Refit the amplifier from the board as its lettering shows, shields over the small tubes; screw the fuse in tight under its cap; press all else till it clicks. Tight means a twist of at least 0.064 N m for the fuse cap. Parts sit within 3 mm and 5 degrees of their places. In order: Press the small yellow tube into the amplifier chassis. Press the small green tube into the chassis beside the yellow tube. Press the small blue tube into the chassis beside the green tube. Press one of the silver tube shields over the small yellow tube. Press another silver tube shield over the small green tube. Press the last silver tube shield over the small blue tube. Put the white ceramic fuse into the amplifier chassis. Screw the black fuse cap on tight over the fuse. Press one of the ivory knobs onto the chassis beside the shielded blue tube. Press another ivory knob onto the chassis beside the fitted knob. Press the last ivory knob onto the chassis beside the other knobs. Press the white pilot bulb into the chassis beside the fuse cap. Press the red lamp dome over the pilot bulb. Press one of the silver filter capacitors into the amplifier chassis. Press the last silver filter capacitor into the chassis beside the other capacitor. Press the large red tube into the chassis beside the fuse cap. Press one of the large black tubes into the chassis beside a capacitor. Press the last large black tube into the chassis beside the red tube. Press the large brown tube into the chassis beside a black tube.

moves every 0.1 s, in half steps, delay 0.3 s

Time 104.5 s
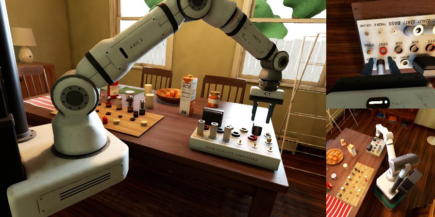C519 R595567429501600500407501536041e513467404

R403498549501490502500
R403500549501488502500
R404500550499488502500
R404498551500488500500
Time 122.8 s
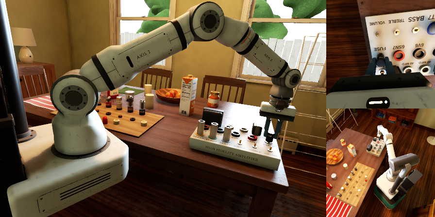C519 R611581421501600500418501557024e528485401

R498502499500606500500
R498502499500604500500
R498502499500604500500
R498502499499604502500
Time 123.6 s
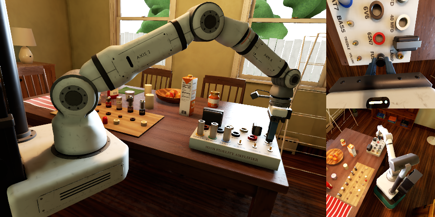C519 R611582421501600500556500583024e528485401

R498502499500606500500
R498502499502606501500
R498502499502604501500
R498502499500604500500
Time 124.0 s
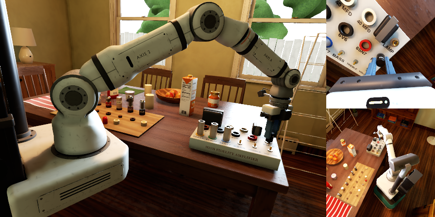C519 R611582420501600499598499520024e528485402

R498502499499604502500
R498502499500602500500
R498502499500592500500
R498502499500576500510
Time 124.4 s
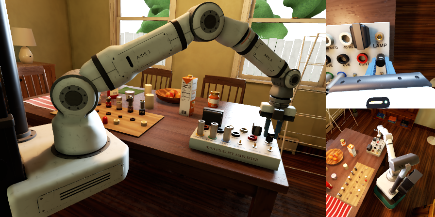C519 R611582421500600500584500446024e528485401

R498502499500544500500
hold
R502498501500502500500
R502498501500496500500
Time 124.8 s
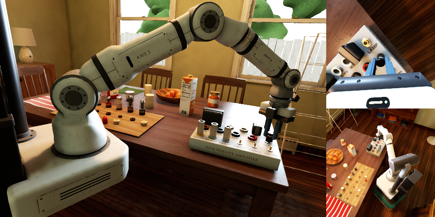C519 R610582421501600500545499411033e528485401

R500498500500470500500
R500498500500440500500
R500498500500416500500
R500500500500402500500
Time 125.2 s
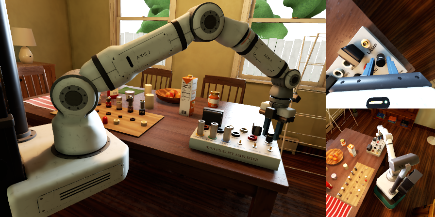C519 R611582421500600500552499414034e528485401

R498500499500396500500
R500500500500396500500
R500500500500396500500
R500500500500396500500
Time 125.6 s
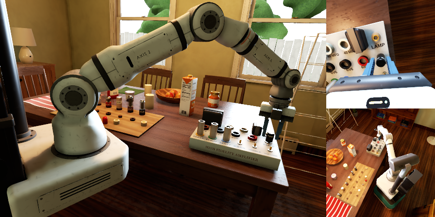C519 R611582421501600500594499467034e528485401

R500498500500396500500
R500498500500396500500
R501500498500396500500
R501500498500396500500
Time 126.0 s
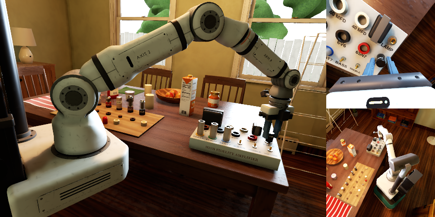C519 R611582421501600500591500542034e528485402

R500500500500396500500
R500500500500394500500
R500500500500394500500
R498498499500396500500
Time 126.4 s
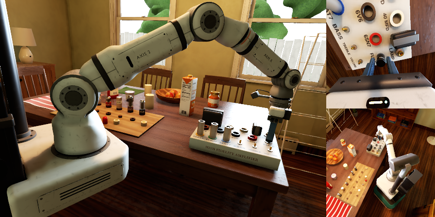C519 R611582420501600500536500593034e528485401

R498498499500396500500
R500500500500396500500
R500500500500396500500
R500500500500396500500
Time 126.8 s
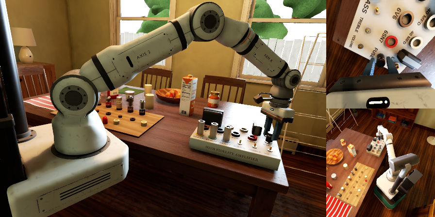C519 R611582420501600500460500592034e528485401

R500498500501396498500
R500500500501396498500
R500500500498396499500
R500500500498398499500
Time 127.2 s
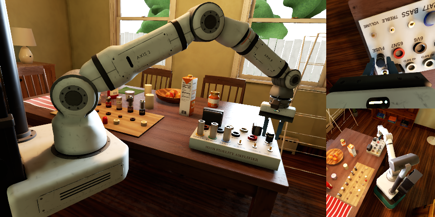C519 R611582421501600500408500538034e528485401

R500500500500408500500
R498498499500424500500
R500498500500456500500
R500500500500484500500
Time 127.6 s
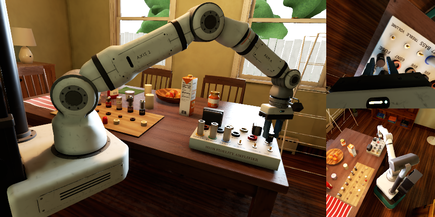C519 R611582421500600500406500466034e528485401

hold
R500500500500500500466
hold
hold
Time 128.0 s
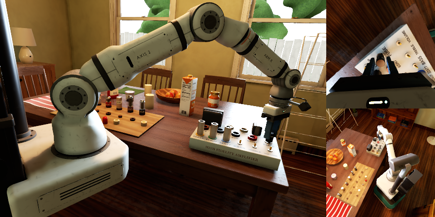C519 R611582420500600500415500448034e528485401

hold
hold
hold
hold
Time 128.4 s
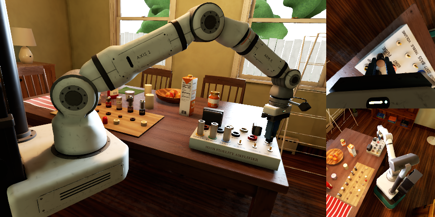C519 R611582421500600500415500448024e528485401

hold
R498500499500530500500
R498500499500564500500
R500500500500586500500
R498500499500598500500
R498500499500602500500
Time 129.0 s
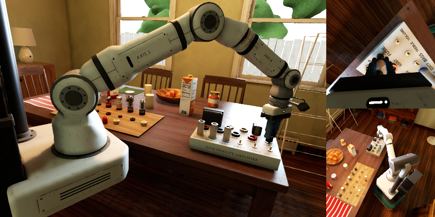C519 R611582421501600500405500468024e528485401

R498500499500604500500
R498500499500604500500
R498500499500604500500
R498500499500604500500
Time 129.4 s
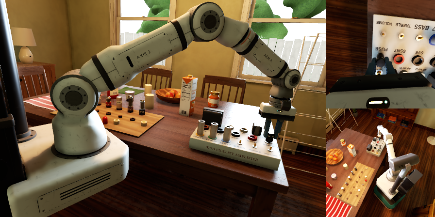C519 R611582421501600500409501541024e528485401

R498500499500606500500
R498500499500606500500
R498500499500604500500
R498500499500604500500
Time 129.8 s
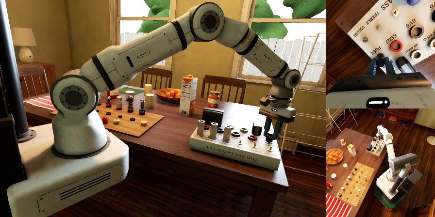C519 R611582421501600500463501593024e528485401

R498500499500604500500
R498500499500604500500
R498500499500604500500
R498500499500604500500
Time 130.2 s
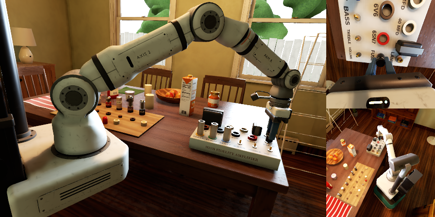C519 R611582421501600500539500592024e528485401

R498500499500606500500
R498500499500606500500
R498500499500604500500
R498500499500604500500
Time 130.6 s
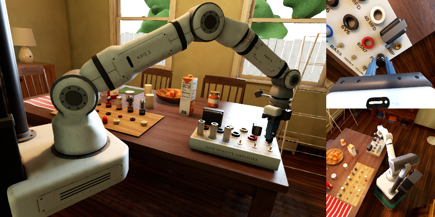C519 R611582420501600499592500539024e528485401

R498500499500604500500
R498500499500604500500
R500500500500602500500
R500500500500592500500
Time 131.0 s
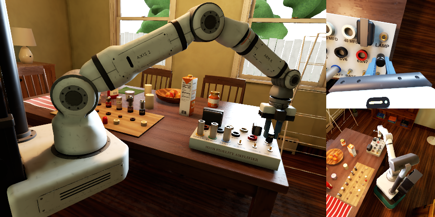C519 R611582420500600499593499464024e528485401

R500500500500576500510
R500500500500544500500
R500500500500516500500
hold
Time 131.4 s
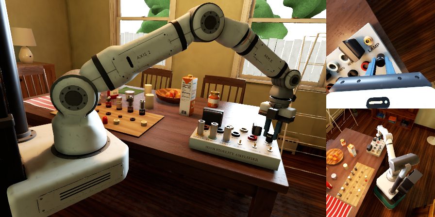C519 R611582421500600500550500414024e528486401

R498500499500494500500
R498500499500468500500
R500498500500440500500
R500498500500416500500
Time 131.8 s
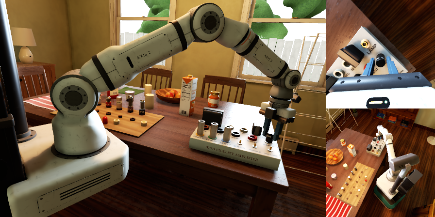C519 R611582421500600500545500411034e528486401

R500498500500402500500
R500500500500396500500
R500500500502394501500
R500500500502394501500
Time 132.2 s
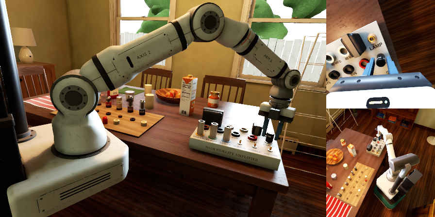C519 R611582421500600499586499449034e528486402

R501498498500394500500
R500498500500394500500
R500500500500394500500
R500500500500394500500
